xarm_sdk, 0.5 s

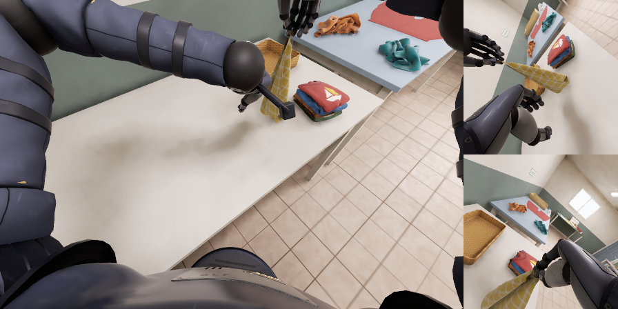R 680 -69 338, 17 -17 -97, 69 -68 24, 0, tips 15 41 124, 21 47 125, 8 49 126, -13 47 122, -28 49 109. L 530 21 213, 26 27 -93, -86 51 -9, 45, tips 15 -17 124, 21 -76 126, 4 -76 126, -13 -77 121, -28 -78 109. Base. Head 8 56. Camera 121 10 556, 55 8 -83, 14 -99 0
right.set_servo_cartesian([679.7, -68.8, 338.3, 166.1, -0.1, 45.2])
right.set_gripper_position(0)
right.move_thumb(15.5, 41.0, 124.2)
right.move_index(21.5, 47.1, 124.6)
right.move_middle(7.9, 48.8, 126.4)
right.move_ring(-12.6, 47.0, 121.6)
right.move_little(-27.8, 48.6, 108.9)
left.set_servo_cartesian([530.3, 20.5, 213.2, -174.4, 21.1, -118.5])
left.set_gripper_position(394)
left.move_thumb(14.9, -16.9, 124.1)
left.move_index(21.1, -76.3, 125.5)
left.move_middle(3.6, -76.4, 125.6)
left.move_ring(-12.7, -77.1, 121.4)
left.move_little(-28.0, -78.2, 109.3)
base.move(0.0, 0.0, 0.0)
head.move(8.1, 55.9)

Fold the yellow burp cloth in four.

right.set_servo_cartesian([679.3, -68.9, 338.7, 166.1, -0.1, 45.2])
right.move_thumb(19.7, 73.9, 107.1)
right.move_index(18.5, 29.3, 115.6)
right.move_middle(4.7, 37.3, 119.7)
right.move_ring(-12.6, 47.5, 121.6)
left.set_servo_cartesian([501.5, -39.9, 187.3, -176.7, 33.4, -131.5])
left.set_gripper_position(393)
left.move_thumb(15.0, -17.0, 124.1)
left.move_index(21.3, -76.9, 125.5)
left.move_middle(3.7, -76.5, 125.5)
left.move_ring(-12.8, -77.1, 121.3)
left.move_little(-27.9, -78.4, 109.3)
base.move(0.1, 0.0, 0.0)
